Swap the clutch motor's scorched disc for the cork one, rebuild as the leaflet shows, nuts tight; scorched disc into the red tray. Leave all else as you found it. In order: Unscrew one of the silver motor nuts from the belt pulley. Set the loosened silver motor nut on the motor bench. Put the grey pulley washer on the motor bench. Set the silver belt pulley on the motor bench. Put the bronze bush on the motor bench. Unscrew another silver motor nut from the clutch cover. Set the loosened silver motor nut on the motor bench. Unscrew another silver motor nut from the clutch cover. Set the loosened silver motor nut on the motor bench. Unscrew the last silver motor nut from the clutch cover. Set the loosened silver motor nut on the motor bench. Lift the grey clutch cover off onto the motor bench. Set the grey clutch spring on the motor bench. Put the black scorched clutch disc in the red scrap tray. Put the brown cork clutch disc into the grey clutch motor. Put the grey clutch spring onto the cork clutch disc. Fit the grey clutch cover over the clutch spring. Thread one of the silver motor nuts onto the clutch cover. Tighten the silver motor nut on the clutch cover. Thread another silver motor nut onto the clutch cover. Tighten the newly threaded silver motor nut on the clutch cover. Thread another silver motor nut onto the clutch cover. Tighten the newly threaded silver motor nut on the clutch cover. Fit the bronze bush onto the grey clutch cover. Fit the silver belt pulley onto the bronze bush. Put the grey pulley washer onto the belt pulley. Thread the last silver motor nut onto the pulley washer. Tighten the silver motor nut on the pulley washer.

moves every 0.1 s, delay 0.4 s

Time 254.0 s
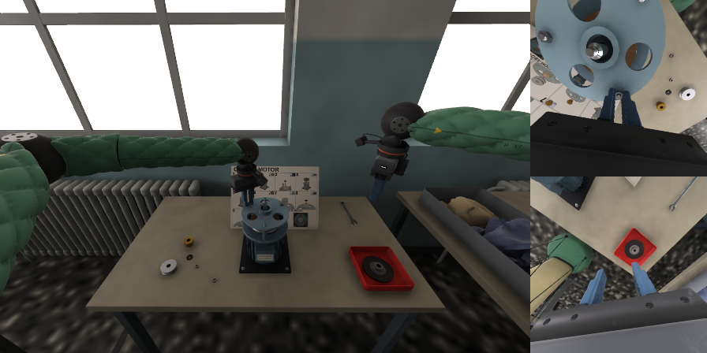C531 R579588370500600500565500576047e676534288 L482622402500600500408500461012e369548347 E500530

L500498499500556499500e503504502
L500498499501555499500
L500498499501556500500
L500498499501554500500e504506503
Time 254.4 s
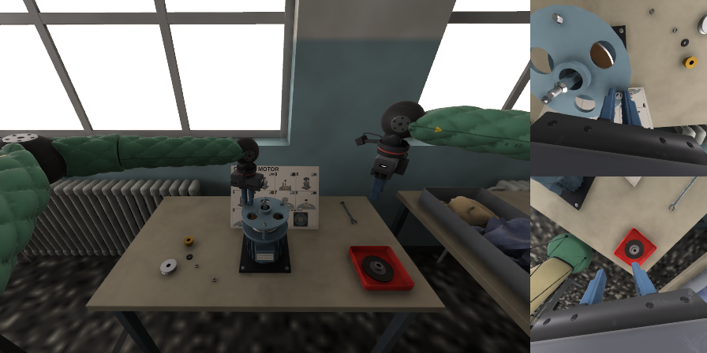C531 R579588370500600500565500576047e676534288 L482622402499600499409500542012e369548348 E500530

L500498499500554500500
L500498499500555500500e504505503
L500498499500555499500
L500498499500554499500e505504503
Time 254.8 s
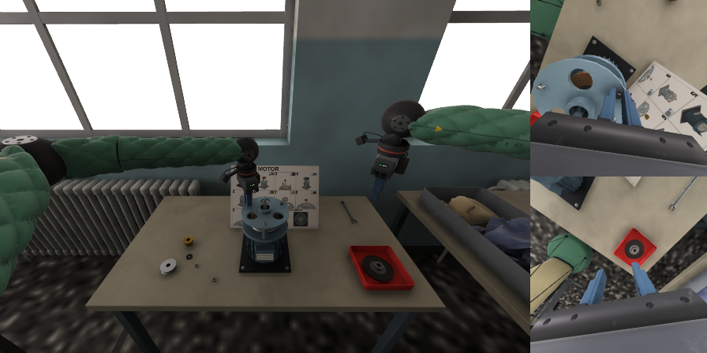C531 R579587370500600500565500576047e676533288 L482621402500600500470500596012e368549347 E500530

L500498499500556500500
L500498499500554500500e505504503
L500498499500554499500
L500498499500554499500e505504503
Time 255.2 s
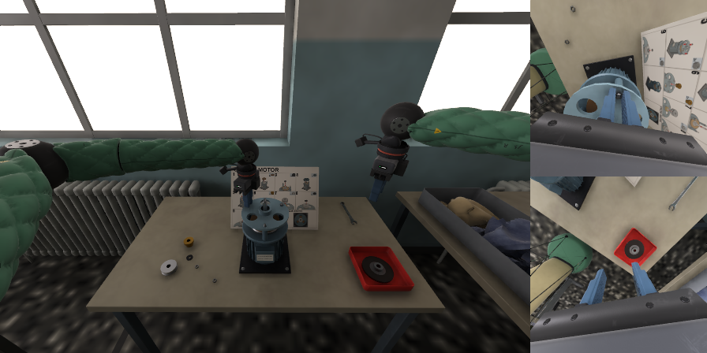C531 R579589370500600500565500576047e676534288 L482622402500600499551501586012e368551347 E500530

L500498499500554499500
L500498499501554499500
L500498499501550499500e503505502
L500498499500531500500
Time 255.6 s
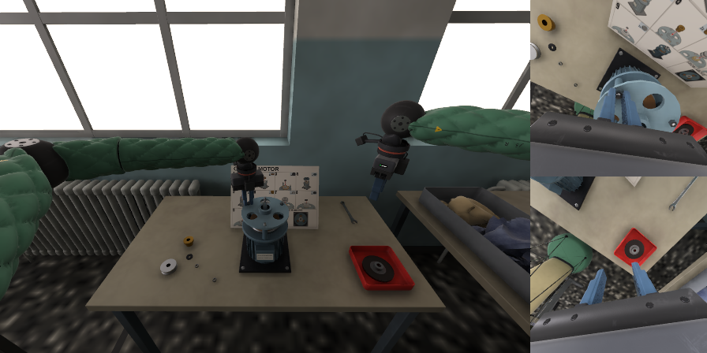C531 R579588370500600500565500576047e676533288 L482621402499600499598501520012e369551348 E500530

L500498499500511500500
hold
hold
L500498499500500499510
